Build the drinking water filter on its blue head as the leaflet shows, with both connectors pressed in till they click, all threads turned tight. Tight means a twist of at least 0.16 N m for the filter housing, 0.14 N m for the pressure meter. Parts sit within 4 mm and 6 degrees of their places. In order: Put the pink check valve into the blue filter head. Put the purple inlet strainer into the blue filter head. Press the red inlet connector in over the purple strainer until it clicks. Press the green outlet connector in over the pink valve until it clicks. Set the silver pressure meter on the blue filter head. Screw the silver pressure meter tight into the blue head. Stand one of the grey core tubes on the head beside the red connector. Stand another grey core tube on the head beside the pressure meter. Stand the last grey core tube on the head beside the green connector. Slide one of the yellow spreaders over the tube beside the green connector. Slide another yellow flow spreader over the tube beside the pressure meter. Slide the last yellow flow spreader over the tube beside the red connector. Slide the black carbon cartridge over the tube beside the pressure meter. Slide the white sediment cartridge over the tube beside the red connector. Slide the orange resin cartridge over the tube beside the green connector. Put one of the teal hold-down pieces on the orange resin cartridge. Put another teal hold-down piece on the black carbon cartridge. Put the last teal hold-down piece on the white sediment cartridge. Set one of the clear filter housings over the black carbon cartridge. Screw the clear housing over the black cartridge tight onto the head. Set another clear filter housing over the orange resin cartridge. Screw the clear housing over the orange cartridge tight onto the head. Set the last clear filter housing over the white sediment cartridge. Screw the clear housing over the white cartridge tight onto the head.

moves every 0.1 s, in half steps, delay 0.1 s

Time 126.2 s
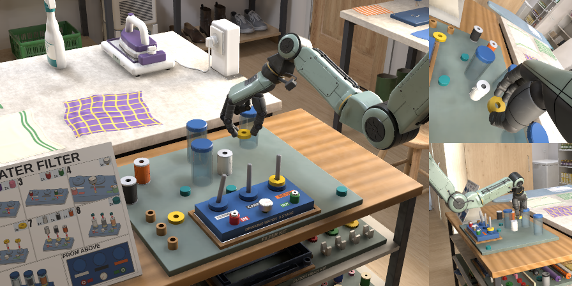C530 R521697614500600501400500505032t520530648i531582650m508580649r487551567e598662548

R502454412
R502468405
R502480400
R502488400
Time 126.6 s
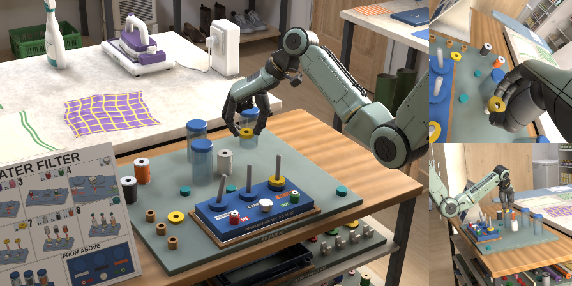C530 R521689593500600501400500505032t520530648i531582650m508580649r487551567e602667536

R501496403
R503500409
R501502422
R501502436
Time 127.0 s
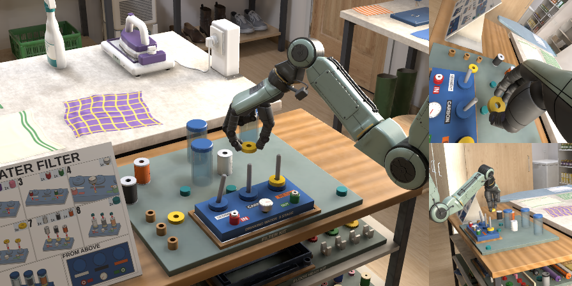C530 R522689573500600501400500505032t520530648i531582650m508580649r487551567e608671525

R502506457
R502510473
R500506488
hold
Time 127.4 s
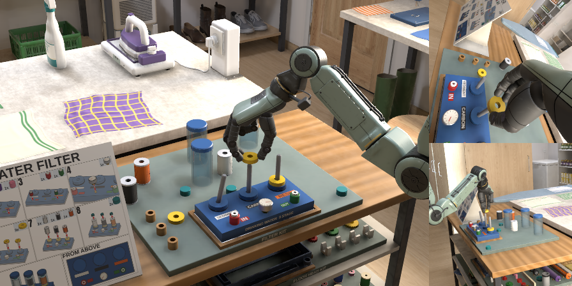C530 R522690567500600500400500505032t520530648i531582650m508580649r487551567e610673521

R500500500498500501500
hold
hold
R498506501
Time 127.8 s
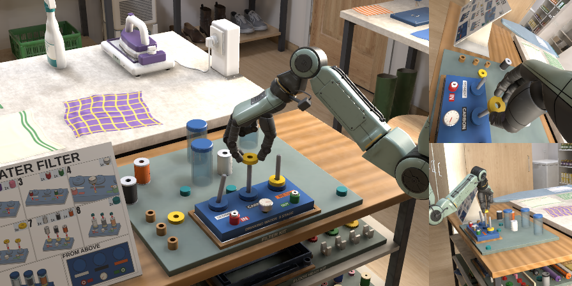C530 R522690567500600500400500505032t520530648i531582650m508580649r487551567e610673521

R497514499502500499500
R499520498
R500524500
R501534502
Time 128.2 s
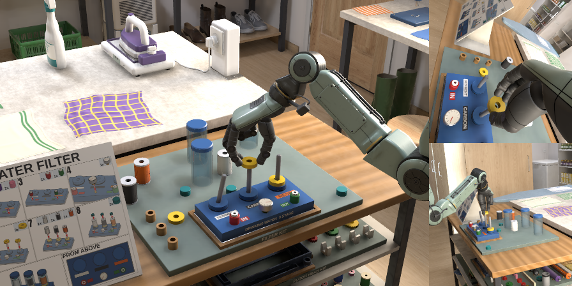C530 R522694567500600501400500505032t520530648i531582650m508580649r487551567e612673520

R500542500
R500548500
R500552500
R500550500
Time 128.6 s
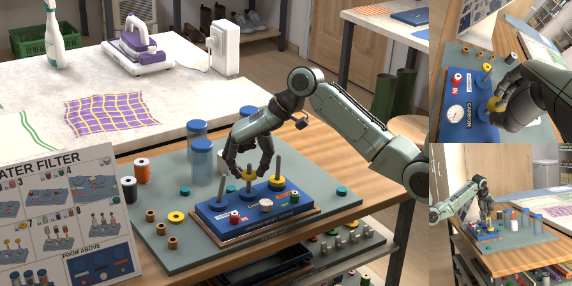C530 R522705567501600500400501505032t520530648i531582650m508580649r487551567e614674517

R502544499
R502532499
R500522500
hold
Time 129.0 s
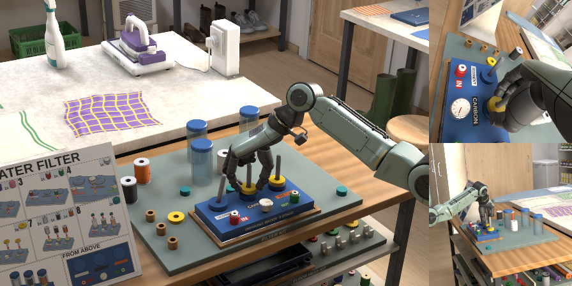C530 R522712567500600500400500505032t520530648i531582650m508580649r487551567e616674516

R500502500
R500500500
hold
Rt500507499i500496499m500497499
Rt500502500i500499500m500499500
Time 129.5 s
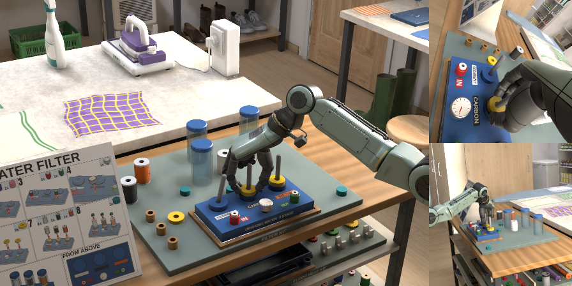C530 R522713567500600501400500505032t520530648i531582650m508580649r487551567e616674516

Rt500499500i500501500m500501500
hold
Ri500501500m500501500
Rt500499500i500501500m500501500
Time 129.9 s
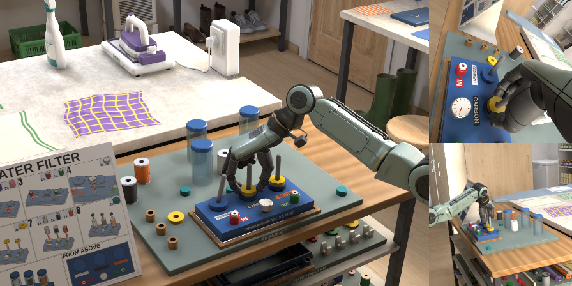C530 R522713567500600501400500505035t519528649i531583650m508581650r487551567e616674516

Rt500497500i500503500m500503500
Rt500494500i500505500m500506500r500499504
Rt500496500m500506500r500498506
Rr500499507
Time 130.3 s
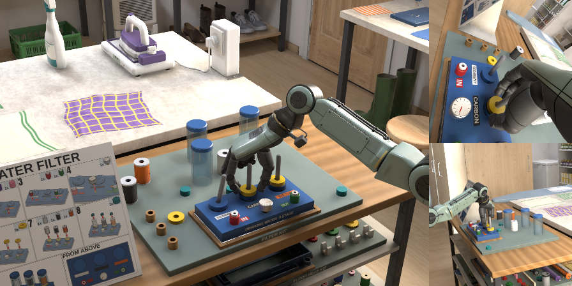C530 R522713567500600501400500505043t519524649i531587650m508586650r487551569e616674516

R500494500r500499507
R500472500r500499506
R500446500r500499504
R500422500
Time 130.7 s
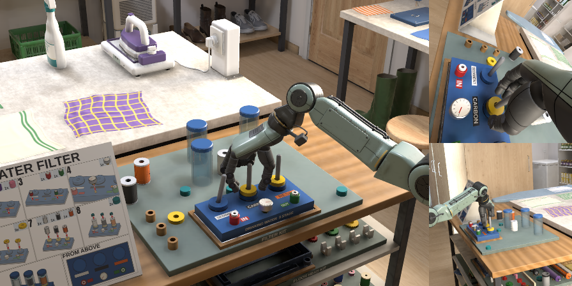C530 R522708567500600501400500505046t519523649i531588650m508589650r487549578e615674517

R494408499499502498500i500501500m500501500r500500501
R470418493499514498500
R440436483500528500500
R416462474500542500500
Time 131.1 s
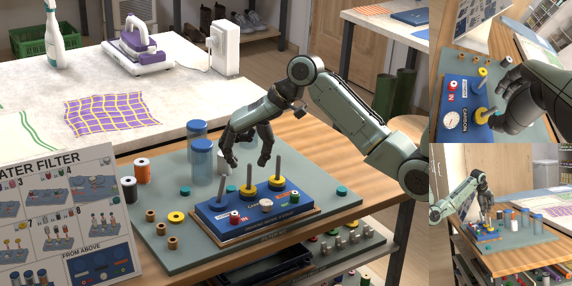C530 R517691565500600501401500513047t519523649i531589650m508589650r487549579e607672521

R403484468500550500500
R397500467500552500500
R398514469501552502500
R407536471501548502500
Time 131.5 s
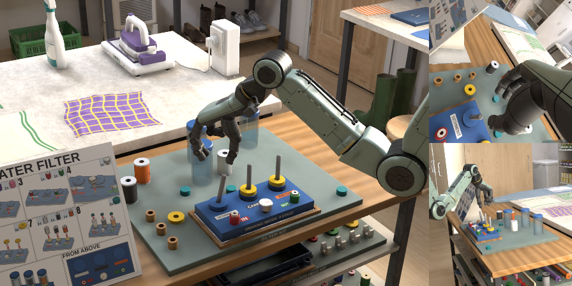C530 R496688559501600500413501549047t519523649i531589650m508590650r487549579e593668519

R418556473501542502500
R438576480501532502500
R459590487501522502500
R480588494501512502500
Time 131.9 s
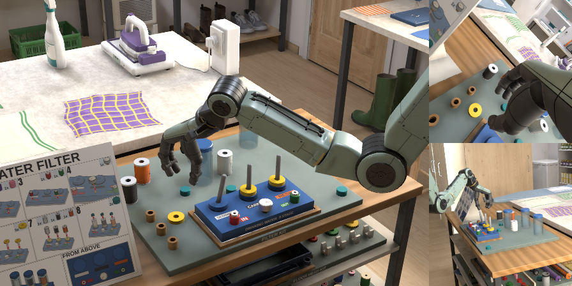C530 R480701553501600500430501571047t519523649i531589650m508590650r487549579e584665516

R492578498
R500560500
R503542501499500503500
R503520501
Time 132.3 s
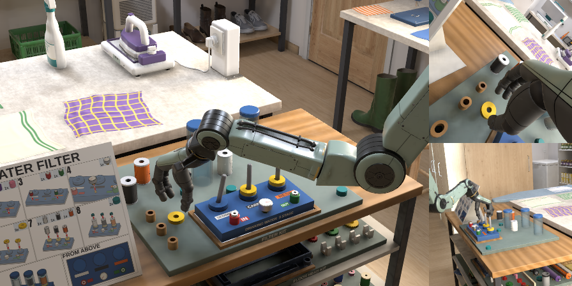C530 R477716553501600500433500574047t519523649i531589650m508590650r487549579e585666516

R503506501
hold
hold
R498516501
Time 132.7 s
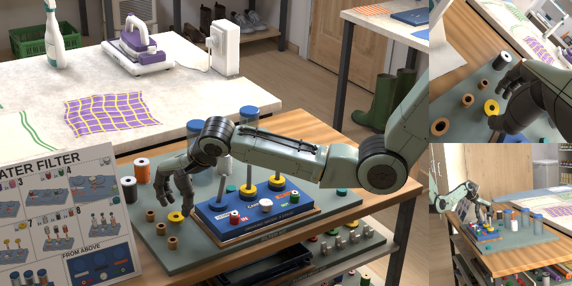C530 R478717553500600500433500574047t519523649i531589650m508590650r487549579e586666516

R497530502t500501500i500499500m500499500
R498532504t500503500
R499524503t500501500
R502516499
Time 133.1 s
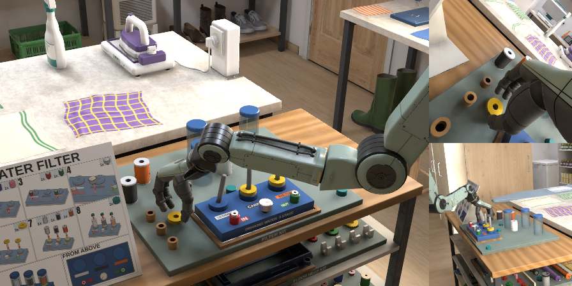C530 R477723553500600500433500574045t519525649i531588650m508589650r487549579e585666516

R502508499t500504500i499498500m500498500r500500499
Rt500501500i500499500m500499500r500500501
hold
Rt500505499i500498500m500497499r500500499
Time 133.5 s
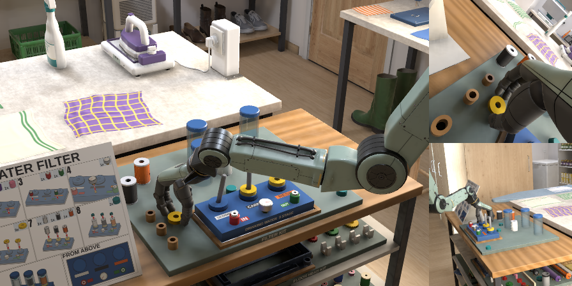C530 R477725553500600500433500574042t519527649i531587650m508587650r487549580e585666516

Rt501509499i499496500m500496499r500500496
Rt501510498i499496499m500496499
Rt500507499i500496500m500496500r500500496
Rt500506499i500495499m500495499r500500497
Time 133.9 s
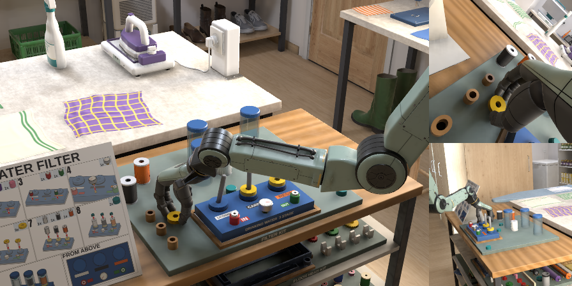C530 R477725553500600500433500574034t520532648i530585649m508585649r487549576e585666516

Rr500500497
Rt500507499m500495499r500501497
Rr500501497
Rr500501497
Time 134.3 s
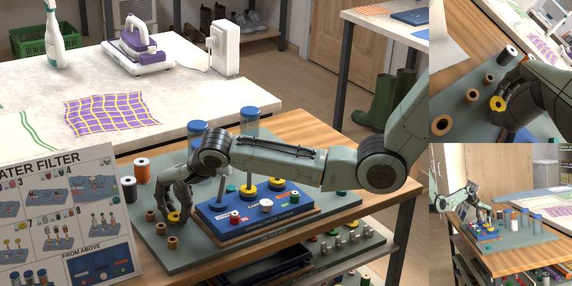C530 R477725553500600500433500574032t520532648i531583649m508584649r487549572e585666516

Rt500508498i500496500r500501497
hold
Rm500495499r500501498
R500502500
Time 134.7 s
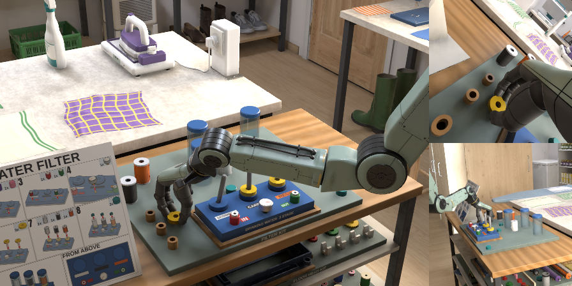C530 R477725553500600500433500574032t520532648i531583650m508584650r487551568e585666516

hold
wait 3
R500480500
R500456500
R501430502
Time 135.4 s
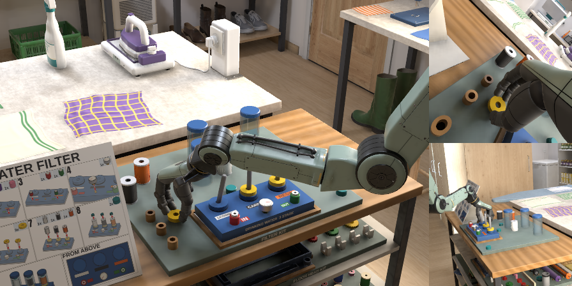C530 R477720553500600500433500574032t520532648i531582650m508583650r487551568e585666516

R506412501
R510402501
R519402500
R536410501501500497500
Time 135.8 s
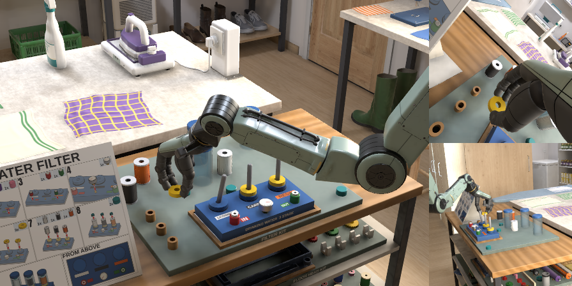C530 R480700553499600500433500574032t520532648i531582650m508583650r487551568e585665516

R555422501
R575452503
R585482504
R579498503
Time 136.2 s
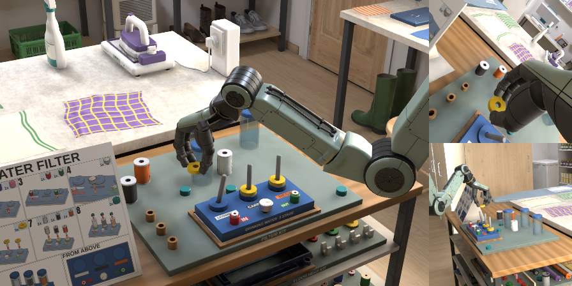C530 R495689554500600500433499574032t520532648i531582650m508583650r487551568e594669515

R567504501
R546508502
R529510501
R514506501
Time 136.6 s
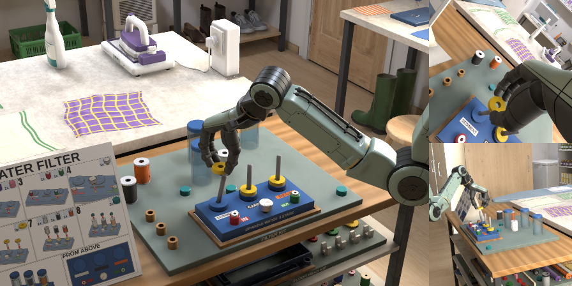C530 R506690554500600500433500574032t520532648i531582650m508583650r487551568e603672514

hold
hold
hold
R499506498
R501514497
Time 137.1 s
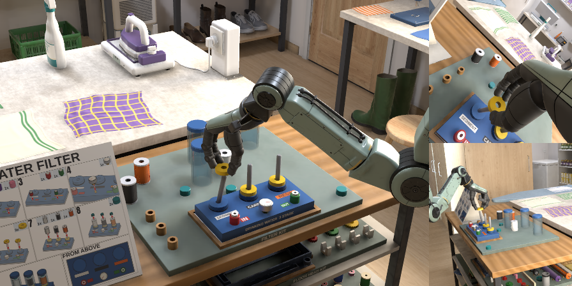C530 R506690554500600500433500574032t520532648i531582650m508583650r487551568e603672514

R502520499501500502500
R500524500
R494534501
R489542505
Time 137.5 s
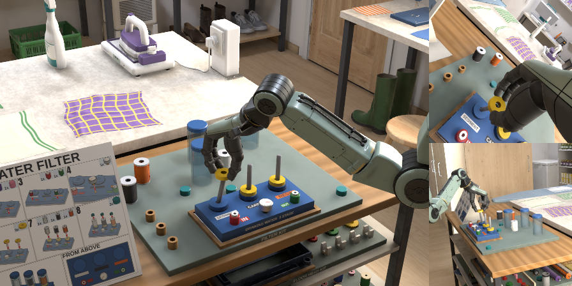C530 R506695554500600501433499574032t520532648i531582650m508583650r487551568e606672513

R487548506
R487552506
R492550503
R498544501t501508499i499496499m500495498r500501500
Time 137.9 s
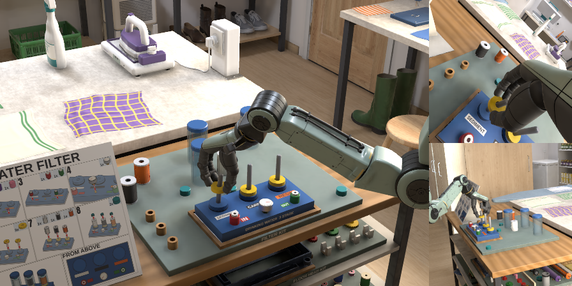C530 R503706555500600500433500574032t520532648i531582650m508583650r487551568e607673513

R502532499
R502520499
R500510500
R500504500
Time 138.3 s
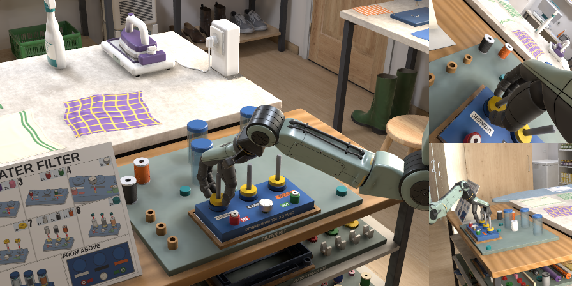C530 R503712555500600501433499574032t520532649i531582650m508583649r487552568e608673512

hold
hold
Ri499497499m500496499
Rt500504500i500499500m500498500
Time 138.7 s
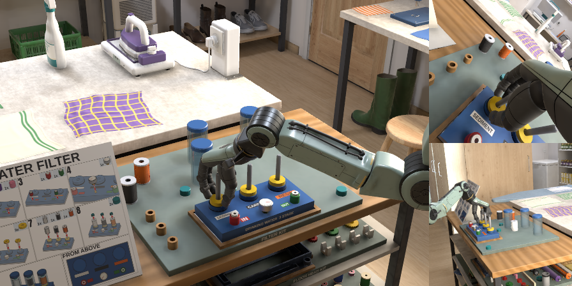C530 R503712555500600501433499574032t520532649i531582650m508583649r487552568e608673512

Rt500499500i501500500m500501500
Ri500501500
Rt500499500
Rt500499500i499501500m500501500
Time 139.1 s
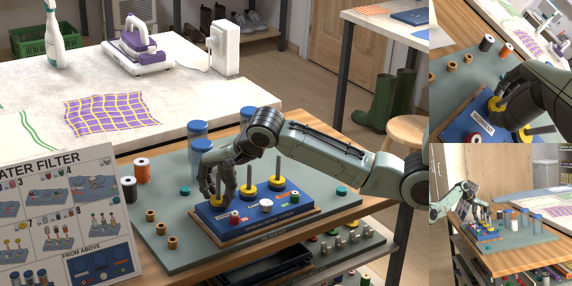C530 R503712555500600501433499574035t520530649i531583650m508584649r487552568e608673512

Rt500498500i500502500m500502500
Rt500494500i500505500m500506500r500499502
Rm500505500r500498506
Rm500502500r500497508
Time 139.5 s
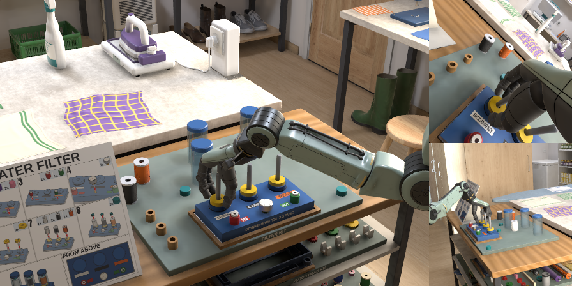C530 R503713555500600501433499574044t520525649i531588650m508589649r487551570e608673512

Rr500498508
R498484501
R496462500r500500503
R475448497500498500500t499498500i500502500m500501501r500500502
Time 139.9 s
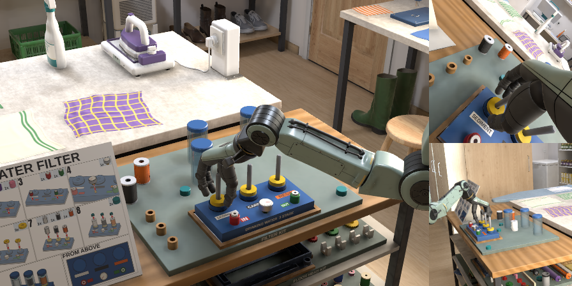C530 R503709555500600501433499574046t520524649i531589650m508589649r487549578e607673513

R447444495500496500500
R422460496499494498500i500501500
R404482501499492498500
R398496509500492500500
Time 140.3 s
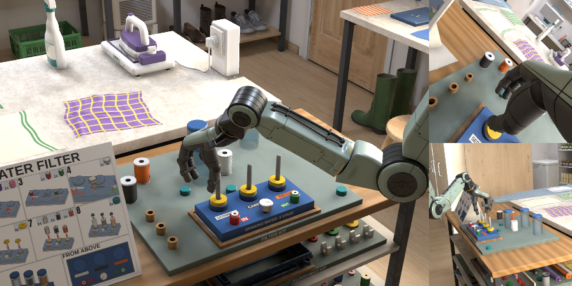C530 R487700554501600500429500571049t519522649i531590650m508590650r487549579e591668516

R398500518501492502500
R402502528499492503500
R405502537499492503500
R414506544501492502500
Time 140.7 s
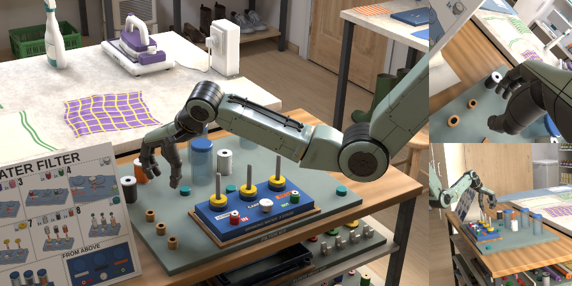C530 R465701560501600500425501566049t519522649i531590650m508590650r487549580e572658522

R422508548501492502500
R433512548499492503500
R446514545499494503500
R463518535
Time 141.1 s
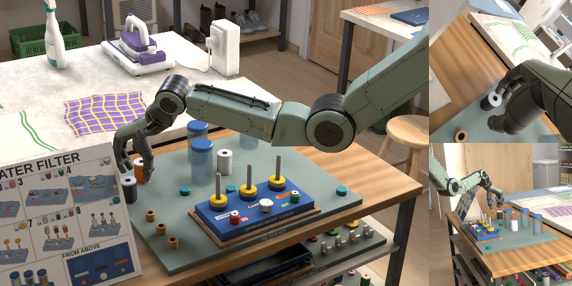C530 R451703569501600500422501562049t519522649i531590650m508590650r487549580e561648527

R480520522
R492518510
R498510504501498502500
hold
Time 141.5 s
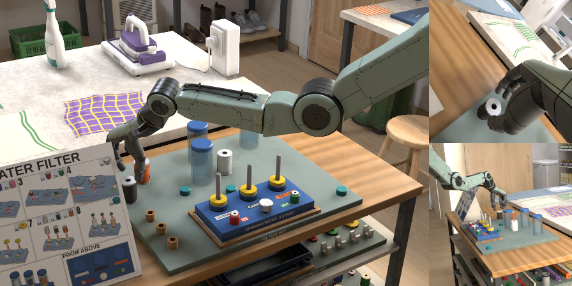C530 R447706573501600500421501561049t519522649i531590650m508590650r487549580e554641531

hold
hold
R498514501
R498528504t500502500i500498500m500498500
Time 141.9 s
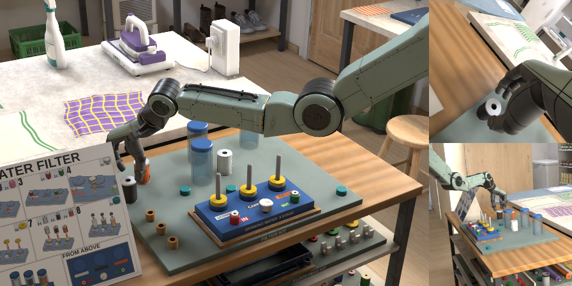C530 R447708573500600500421500561049t519522649i531590650m508590650r487549580e554641531

R498530504t500504499i500499500m500498499
R500524500t501508499i500497500m500496499r500500498
R500514500t500502500r500499500
R500508500t500502500r500499500
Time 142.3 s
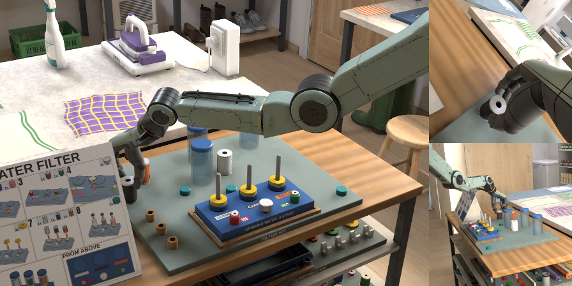C530 R446713573501600500421501561040t520528648i531587650m508586649r487548579e553639532

Rt500507499i500496499m500496499r500500498
Rt500499500i500499500m500500501r500501501
Rt500499501m500500501
Rt500497501i500497501m500501501r500500502
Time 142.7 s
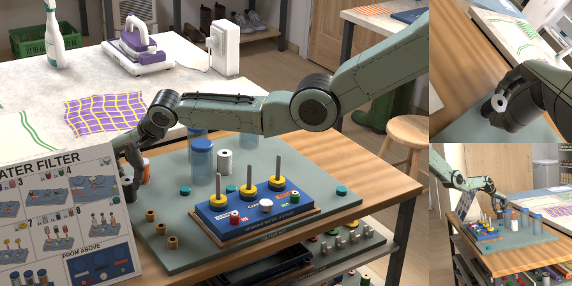C530 R446713573500600500421500561037t520529648i531585650m508585650r487549579e553639532

Ri500496500
Ri500495500
Rt500505499i500499499m500497499r500500499
Rt501511498i499497499m500494498r500500497
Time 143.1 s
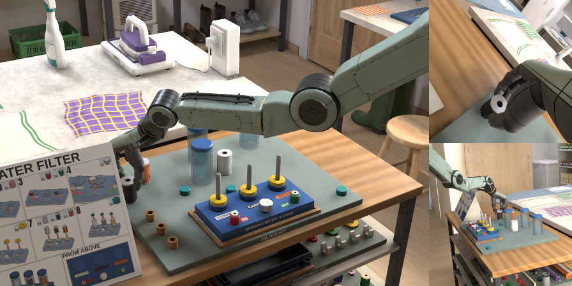C530 R446714573500600500421500561037t520528649i531582650m508585650r487548580e553639532

Rt501512498i499496499r500500496
Rt500508498
Rt500509498i500494499m500496499r500500497
Rr500500497
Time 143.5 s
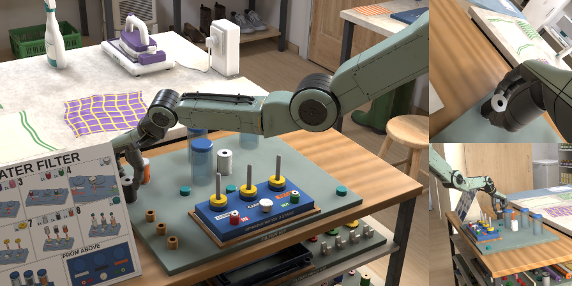C530 R446714573500600500421500561033t519531648i531583650m508583649r487549576e553639532

Rt501510498i499493499m500495499r500500497
R500496500r500501497
R502476499t501511498r500501497
R502452499r500501497
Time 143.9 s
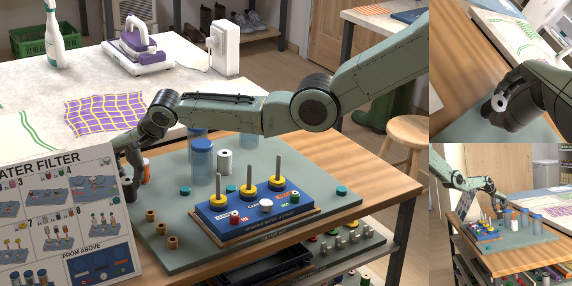C530 R446712573500600500421500561033t519531648i530582650m508582649r487549571e554640532

R509430499r500501497
R518418498500500500500t501514497i499492498m500494498
R531422497r500501498
R545432496t502515497i499491498m500493498r500502499
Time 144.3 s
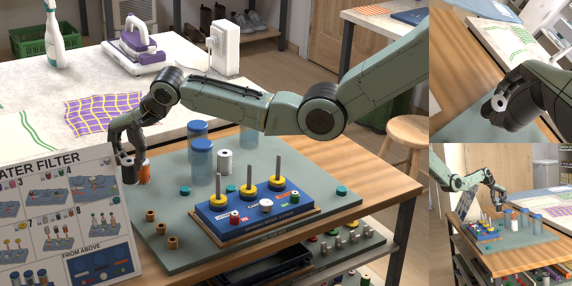C530 R450695573499600500421499561032t519531648i530582650m508582649r487551568e558645530

R556440496
R567448494
R578456494
R590464494
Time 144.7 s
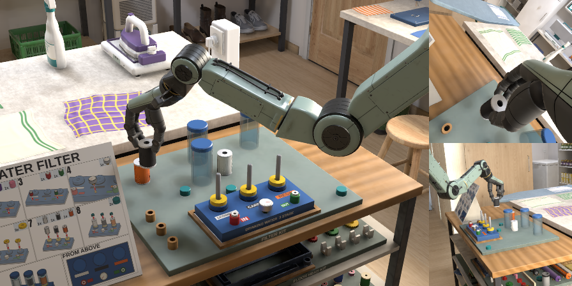C530 R464683572499600500421499561032t520531649i531582650m508582649r487552568e568654528

R599472493
R602480491
R605486491
R605492491
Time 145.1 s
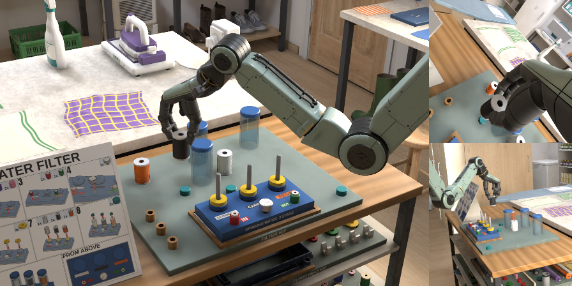C530 R487678570499600501421499561032t520531649i531582650m508582649r487552568e583663525

R604496490
R605498491
R601500492
R587502493
